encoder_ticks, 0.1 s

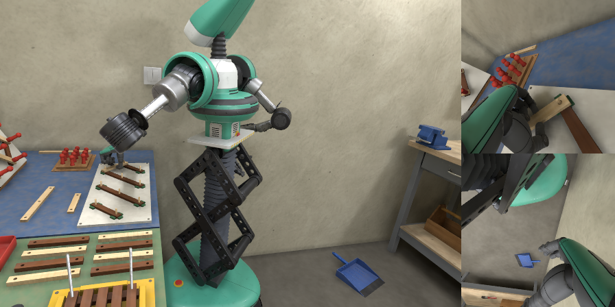R joints -55 10 0 132 0 -109 0, -55 -262 -18, -94 -18 -28, 29 -4 -95, 96, tips 15 -12 123, 21 106 124, 4 106 125, -13 107 122, -28 104 102. L joints 17 64 -52 124 14 -54 62, 390 207 14, 2 -1 -100, -99 10 -2, 7, tips 18 -30 107, 18 -62 108, 6 -43 67, -10 -41 60, -21 -40 55. Torso joints 317. Base. Camera -528 1099 557, 36 -87 -34, -91 -41 9
1421,2167,2045,3545,2048,804,2047,96,15,-12,123,21,106,124,4,106,125,-13,107,122,-28,104,102,2238,2779,1455,3455,2203,1429,2759,7,18,-30,107,18,-62,108,6,-43,67,-10,-41,60,-21,-40,55,317,0,0,2048

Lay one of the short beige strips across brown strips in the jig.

1421,2167,2045,3545,2048,804,2047,96,15,-12,123,21,106,124,4,106,125,-13,107,122,-28,104,102,2238,2778,1455,3454,2203,1429,2759,4,17,-32,106,18,-60,107,7,-43,68,-10,-41,60,-21,-40,55,317,0,0,2048
